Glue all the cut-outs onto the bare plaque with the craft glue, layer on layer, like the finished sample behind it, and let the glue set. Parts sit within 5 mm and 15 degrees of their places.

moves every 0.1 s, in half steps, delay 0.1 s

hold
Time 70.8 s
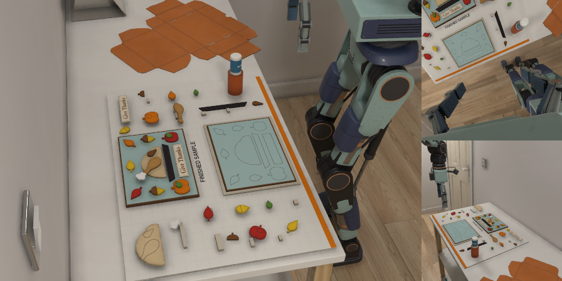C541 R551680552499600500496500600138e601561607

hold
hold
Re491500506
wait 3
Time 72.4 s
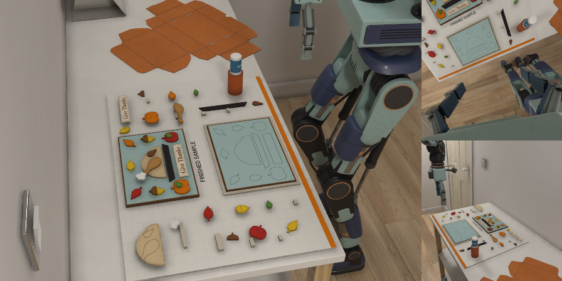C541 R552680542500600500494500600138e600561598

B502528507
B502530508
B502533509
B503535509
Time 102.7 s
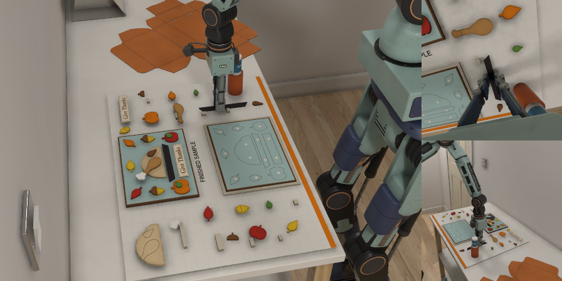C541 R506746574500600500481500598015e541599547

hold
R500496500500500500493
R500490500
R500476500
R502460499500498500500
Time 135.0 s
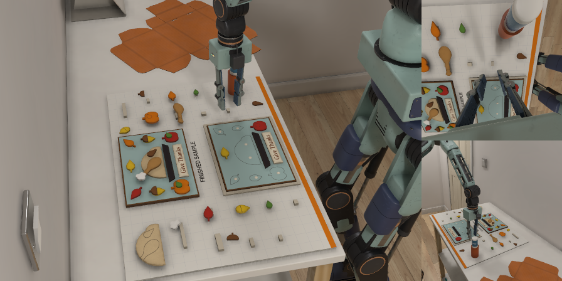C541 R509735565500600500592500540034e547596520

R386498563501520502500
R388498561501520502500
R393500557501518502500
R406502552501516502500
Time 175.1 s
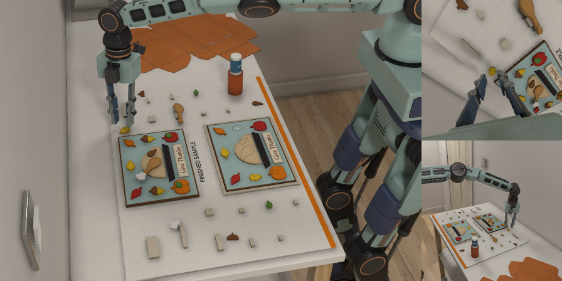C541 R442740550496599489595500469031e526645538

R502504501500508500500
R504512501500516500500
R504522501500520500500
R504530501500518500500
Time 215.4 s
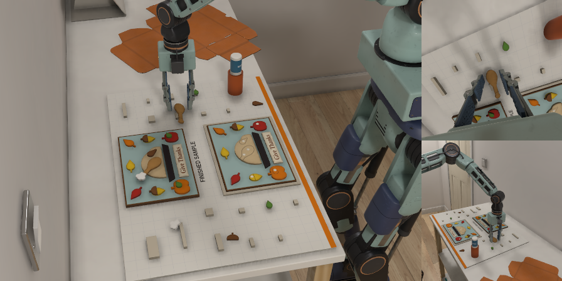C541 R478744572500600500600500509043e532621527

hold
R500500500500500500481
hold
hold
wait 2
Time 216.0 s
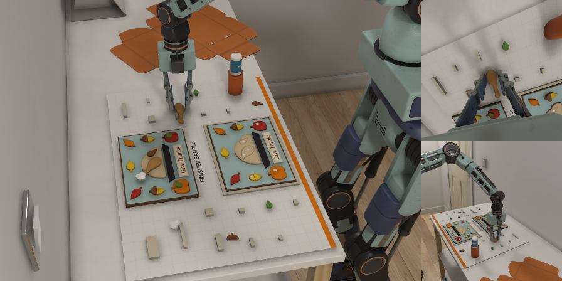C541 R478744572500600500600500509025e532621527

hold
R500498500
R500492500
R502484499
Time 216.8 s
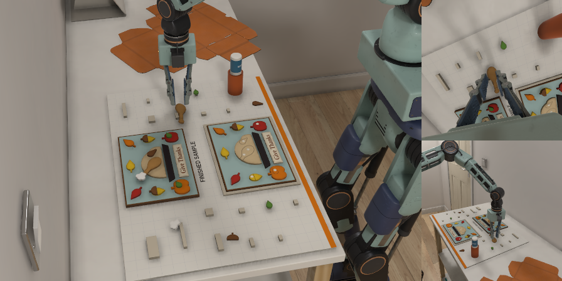C541 R479738571500600500600500508024e534616526

R565492433500524500500e536462441
R580496419500530500500e546460430
R587496413499534498500
R587496413499534498500
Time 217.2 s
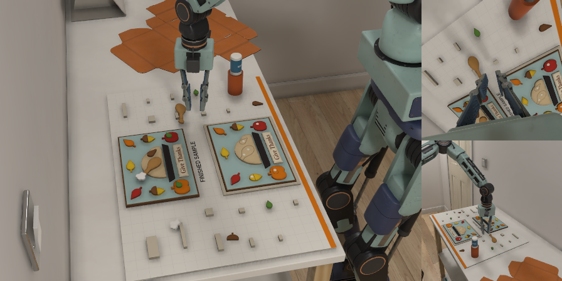C541 R492735558499600500600501491024e542607514

R587496413499532498500
R587496413499532498500
R582498418499532498500e563474442
R574500427499528498500
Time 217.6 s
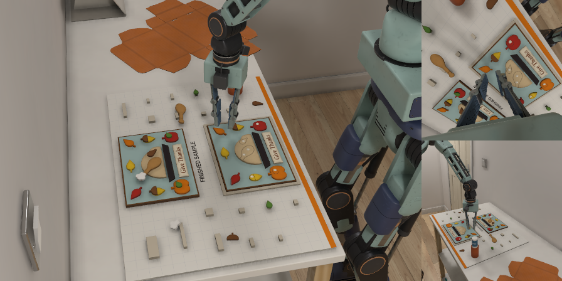C541 R511734539499600500594501466024e556597502

R550506447499520498500
R529512470499512498500
R513516486
R505516497
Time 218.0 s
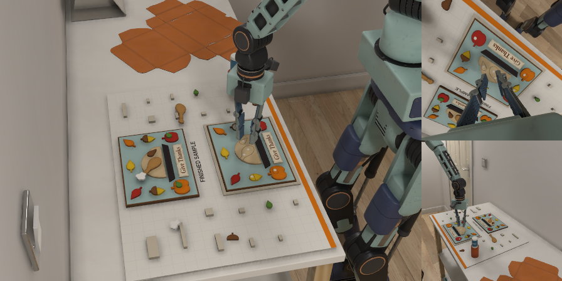C541 R523735527499600500587501451024e565594494

R501510502499500498500
R498506501
hold
hold
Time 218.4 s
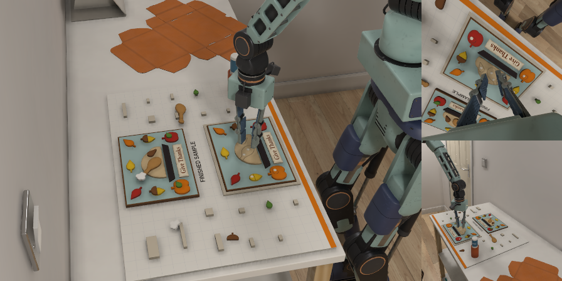C541 R523738526500600500587500451024e563596493

hold
R500496500
R498494501
R495492505500498500500
R489490513500494500500
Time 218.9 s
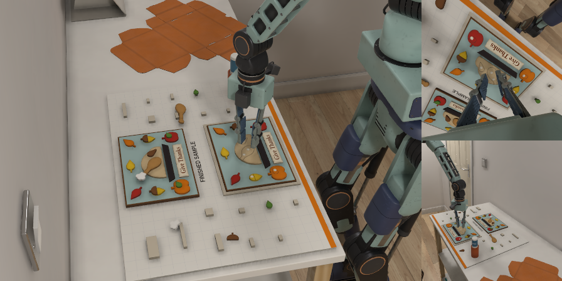C541 R523737526500600500587500451024e563596493

R467492533500488500500
R446496554500482500519
R428500573500474500500
R419500583500470500500
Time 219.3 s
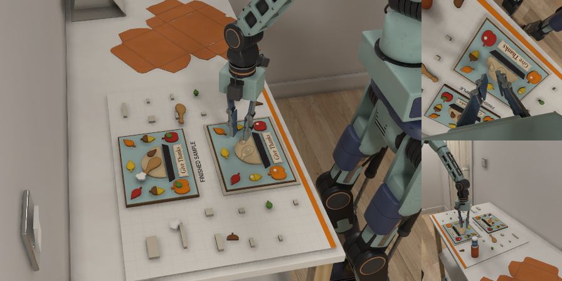C541 R516736533500600500591500459025e559597497

R416500588500470500500e440536553
R414500589501468502500e443538557
R415500586501468502500e446538562
R415500586499470502500e449540567
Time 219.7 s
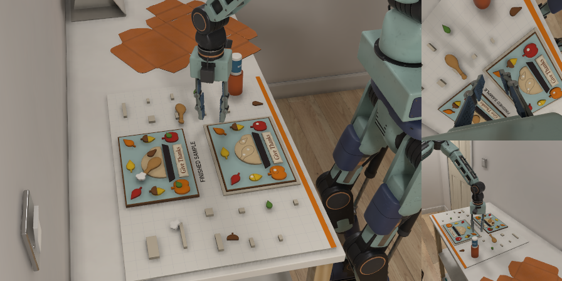C541 R498736552501600500598499481043e545605509

R419500583499472502500
R430502572501476502500
R451506550501482502500
R470512529501490504500
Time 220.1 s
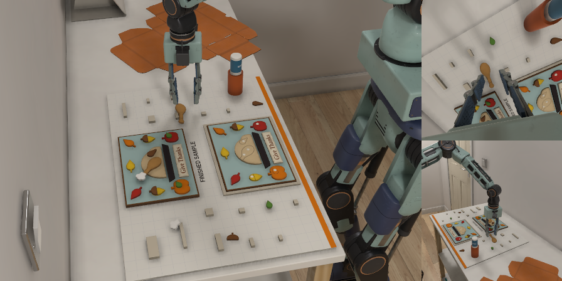C541 R481736570501600499600499502043e535614524

R487514512501496504500
R495514503
R500512500
hold
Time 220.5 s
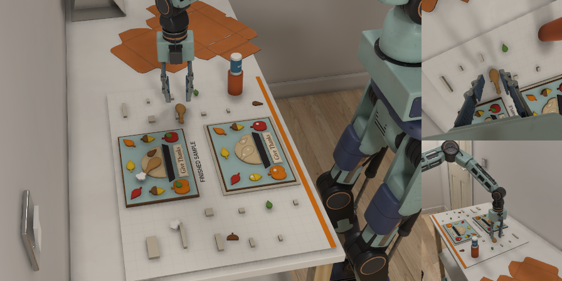C541 R477739574500600500600500507043e533618528

R499502498
hold
hold
hold
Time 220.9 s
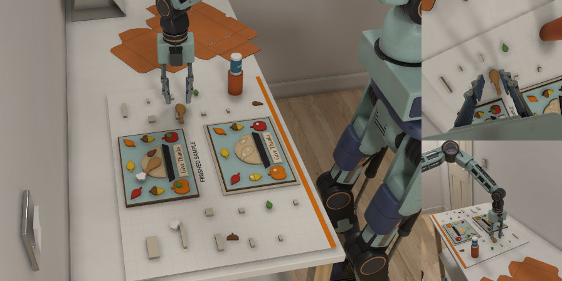C541 R477740573500600500600500507043e533618528

R503500497
R507500496
R507504494
R507512496
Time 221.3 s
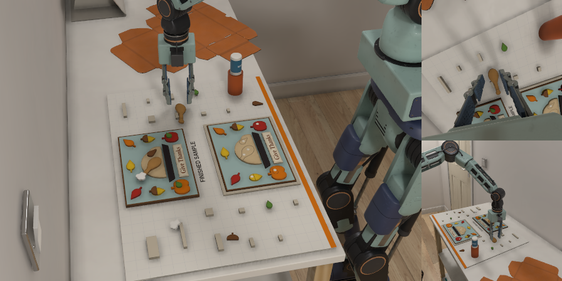C541 R478740573499600500600501507043e533618528

R505524497501498498500
R502530499
R500524500500500500500
R501514502
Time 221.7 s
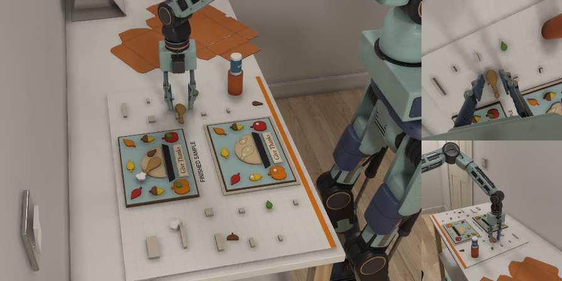C541 R479745572501600500600499508043e532620527

R500506500
hold
hold
R499502498500500500490
R499502498500500500490
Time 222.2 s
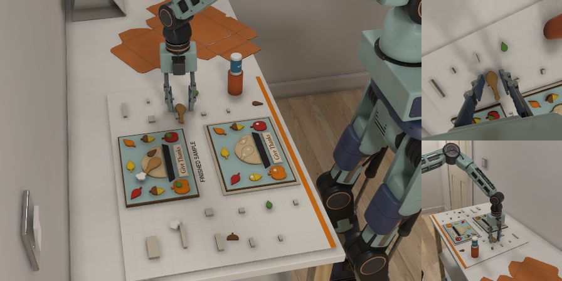C541 R479746572500600500600500507043e532621528

R499502498500500500490
R498502499500500500487
hold
R500500500
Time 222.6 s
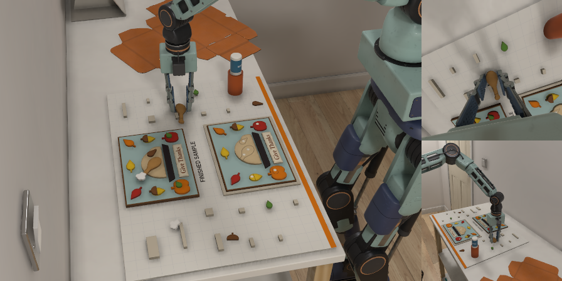C541 R479746572500600501600500507030e532621527

hold
hold
R500496500
R500488500
R502474499
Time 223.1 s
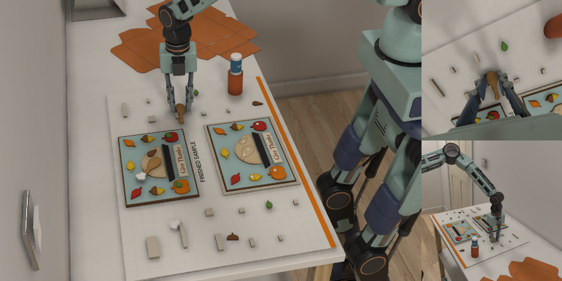C541 R479746572500600500600500507029e532621527

R502456499
R511454489500504500500e516470481
R528466472499510498500
R548482448499518498500
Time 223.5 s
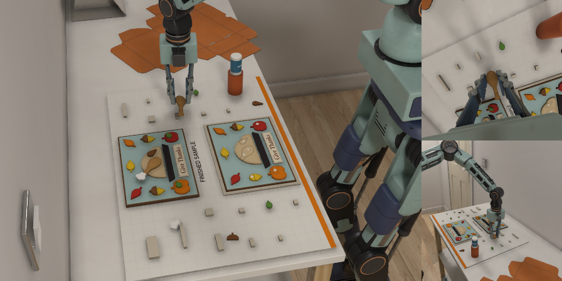C541 R480738571500600500600500506029e535615525

R568490428500526500500
R581496417500530500500
R588498411499532498500e553460428
R588496409499534496500
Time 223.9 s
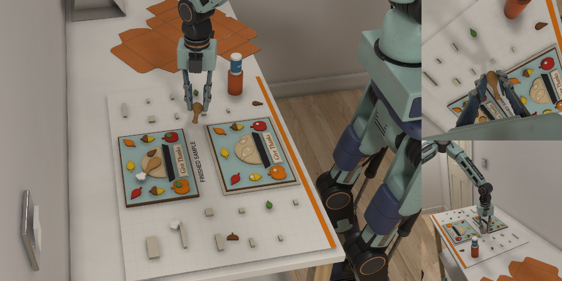C541 R494735557499600500599501488029e543605514

R588496409499534496500
R587498413499532498500
R582498418499530498500
R567502433499524498500
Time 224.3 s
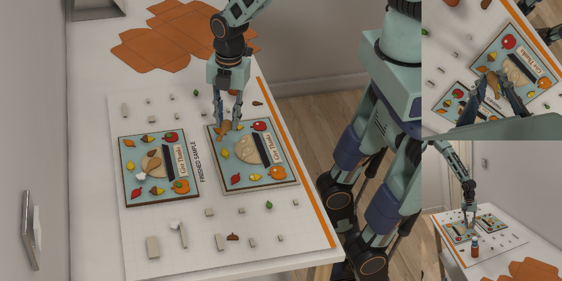C541 R513734537499600500593501464029e557597500

R542508456499516498500e531498469
R522512475499508498500
R508516490
R501514498
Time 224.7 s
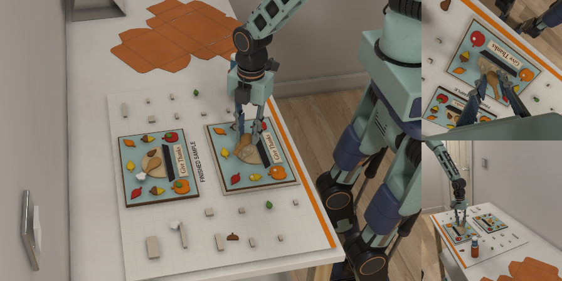C541 R523735526500600500587500452029e565595493

R499508502
R498504501
hold
hold
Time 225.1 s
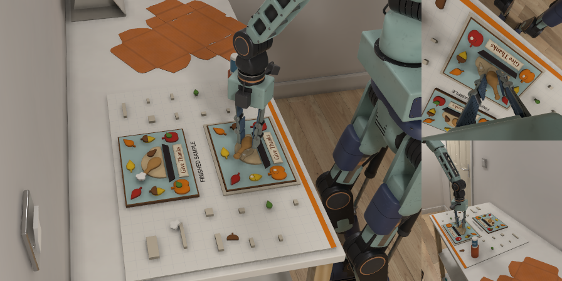C541 R523738526500600500587500451029e563596493

hold
R500504500
R500508500
R502516499
R504524499
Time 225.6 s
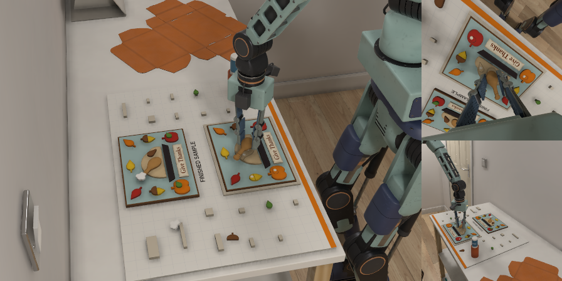C541 R523739526500600500587500452029e563597493

R502520501
R500512500
hold
R500502500500500500510
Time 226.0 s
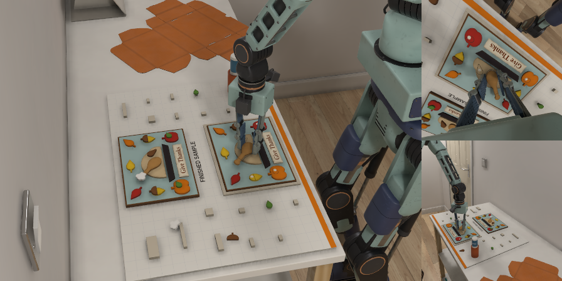C541 R524743526500600500588500452029e560599493

R500500500500500500507
hold
hold
hold
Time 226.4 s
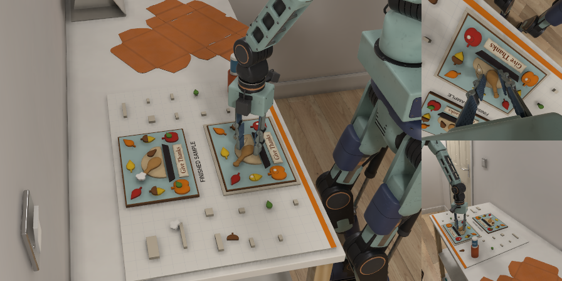C541 R524743526500600500588500452036e560599493

hold
R500494500
R500486500
R499474496500498500500
R499466490500490500500
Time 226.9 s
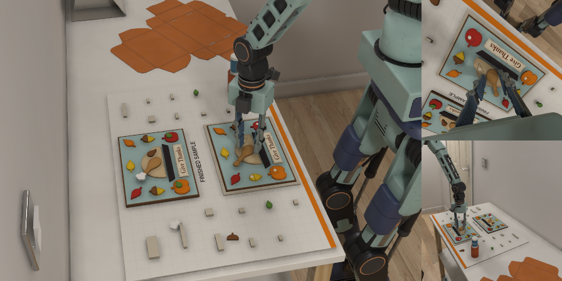C541 R524740526500600500588500452036e561598493

R496474468500470500500
R489486443500450500495
R484496417500428500500
R482500399500412500500e527506470
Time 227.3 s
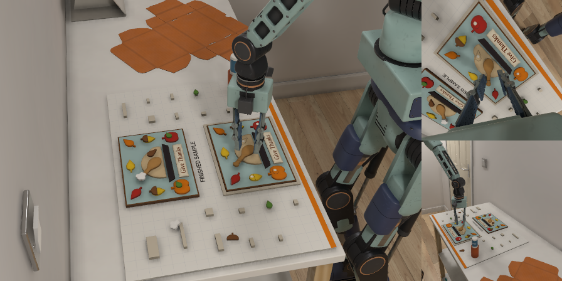C541 R522736517500600500598500478031e566594492

R481500389500404500500e525510469
R481500387500402500500e518510475
R479500388498400501500e511512479
R479502388498400501500
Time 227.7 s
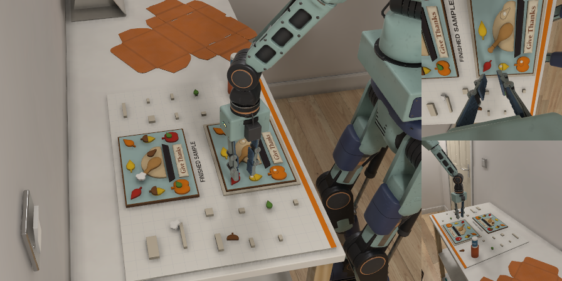C541 R518736493500600501588499548031e572596486

R481500387498402501500
R480500392498406501500
R480500400498412501500
R484504417498426501500
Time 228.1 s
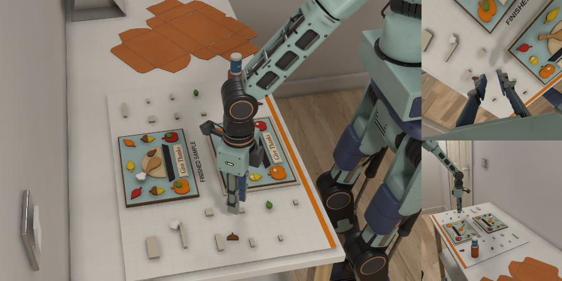C541 R513736468500600501532499595031e572601481

R490508445498452501500
R494514470498474501500
R498516486498490501500
R499514496
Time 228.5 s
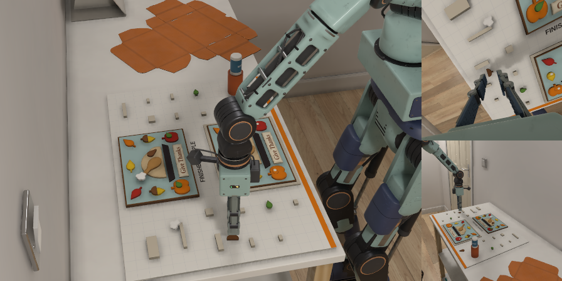C541 R511738458500600501499499600031e570606479

R501508502498500501500
R501504502
hold
hold
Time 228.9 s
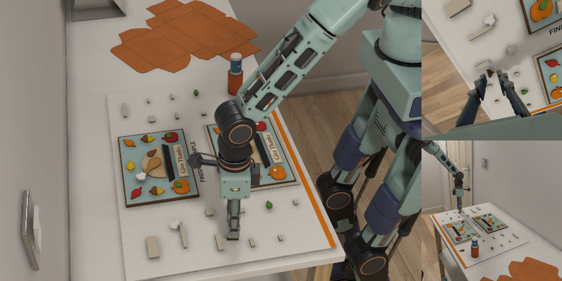C541 R511740458500600500499500600031e569607479

R500506500
R498512501
R498522499
R499530498500498500500
R499526498
